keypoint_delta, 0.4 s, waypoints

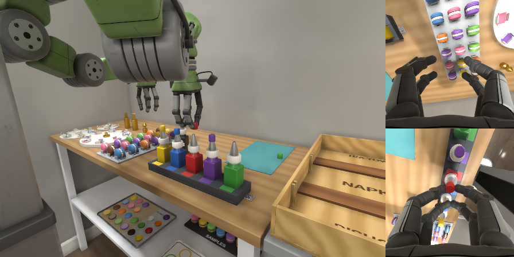R -17 131 578, 0 100 1, -42 1 -91, 15, tips 19 -14 146, 18 16 146, -18 7 146, -18 -5 146. L -206 124 882, 0 100 0, -58 0 81, 52, tips 19 34 146, 18 -34 146, -18 -34 146, -18 34 146. Base. Camera 1170, -1 25 97, 100 4 0

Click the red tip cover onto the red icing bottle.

R496504499493501487505501513t500505498i500493497m500492496r500509496 L500500501498501503504501495t500501500i500500500m500500500r500501500 B500500500
